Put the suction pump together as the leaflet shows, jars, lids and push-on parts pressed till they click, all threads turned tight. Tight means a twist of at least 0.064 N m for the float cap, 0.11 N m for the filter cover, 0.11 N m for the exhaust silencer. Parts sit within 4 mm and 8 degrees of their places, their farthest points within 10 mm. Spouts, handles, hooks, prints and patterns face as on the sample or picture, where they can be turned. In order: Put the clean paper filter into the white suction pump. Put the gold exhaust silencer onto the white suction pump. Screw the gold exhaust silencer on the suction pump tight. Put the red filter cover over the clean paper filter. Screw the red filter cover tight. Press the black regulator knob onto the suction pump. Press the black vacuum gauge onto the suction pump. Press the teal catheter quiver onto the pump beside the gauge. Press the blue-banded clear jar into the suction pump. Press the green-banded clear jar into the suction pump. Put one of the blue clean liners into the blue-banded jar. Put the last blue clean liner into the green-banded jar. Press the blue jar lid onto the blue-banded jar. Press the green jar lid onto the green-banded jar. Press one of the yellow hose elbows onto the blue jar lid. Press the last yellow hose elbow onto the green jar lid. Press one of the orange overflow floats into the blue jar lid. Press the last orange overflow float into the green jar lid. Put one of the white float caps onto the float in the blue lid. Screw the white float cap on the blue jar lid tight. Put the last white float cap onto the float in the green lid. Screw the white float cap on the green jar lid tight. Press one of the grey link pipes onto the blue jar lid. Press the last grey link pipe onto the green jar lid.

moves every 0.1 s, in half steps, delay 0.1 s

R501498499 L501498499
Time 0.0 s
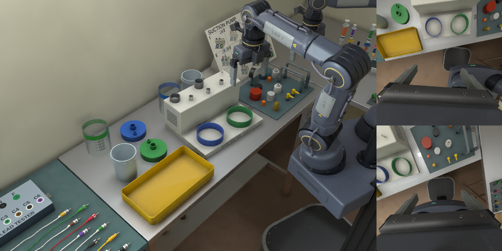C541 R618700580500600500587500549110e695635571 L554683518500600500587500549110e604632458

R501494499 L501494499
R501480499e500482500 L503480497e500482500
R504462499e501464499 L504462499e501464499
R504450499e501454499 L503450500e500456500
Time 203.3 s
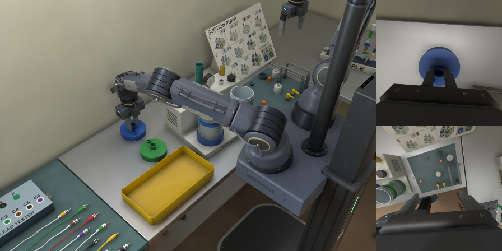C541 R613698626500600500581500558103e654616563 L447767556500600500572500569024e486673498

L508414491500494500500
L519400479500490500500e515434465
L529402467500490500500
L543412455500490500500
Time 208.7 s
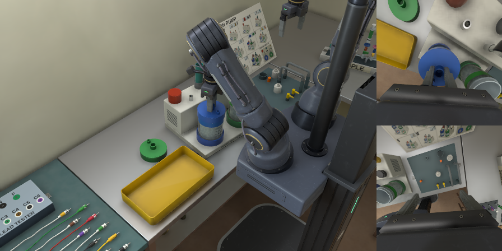C541 R614698627500600500581500558103e654616564 L527733542500600500543500590024e517626481

hold
hold
L501494499500500500515
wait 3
L501496499
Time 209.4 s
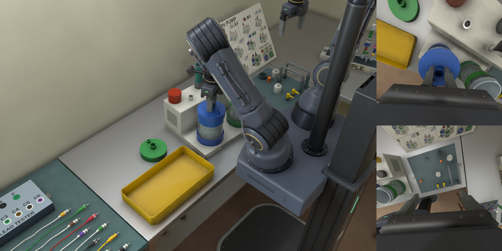C541 R614698626500600500581500558103e654616564 L527733542500600500543500590034e517625481

hold
hold
hold
hold
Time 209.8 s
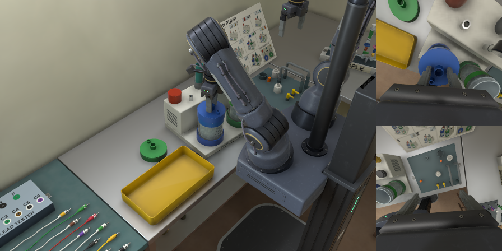C541 R614698626500600500581500558103e654616564 L527733542500600500543500590039e517625481

hold
hold
L500502497
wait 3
L501478499
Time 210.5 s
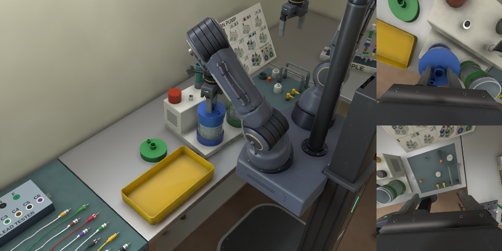C541 R614698626500600500581500558103e654616564 L527733542500600500543500590039e517626481

L501458499
L503452497
L500456497
L493468496500504500500
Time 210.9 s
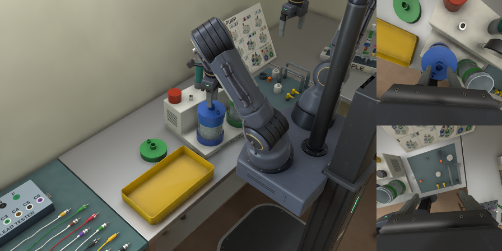C541 R614698626500600500581500558103e654616564 L527724542500600500543500590039e521623476

L483482493500508500500
L458494487500512500500
L434500481500514500500
L413508474500512500500
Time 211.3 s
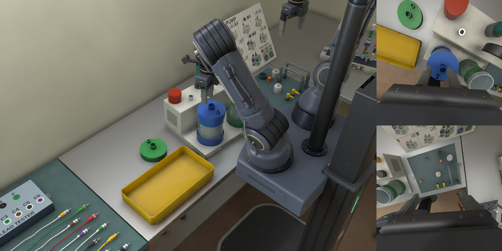C541 R614698626500600500581500558103e654616564 L518722540500600500550500586039e520623472

L403516470500510500500
L396526469500510500500e464522487
L398532471500510500500
L402538472500510500500
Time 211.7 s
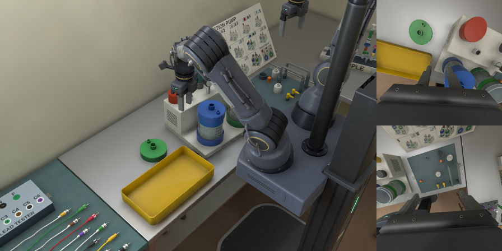C541 R614698626500600500581500558103e654616564 L496727534501600500557500582039e513627469

L403544473500510503500
L412554475500510503500
L422566476500510500500
L438580482500510500500
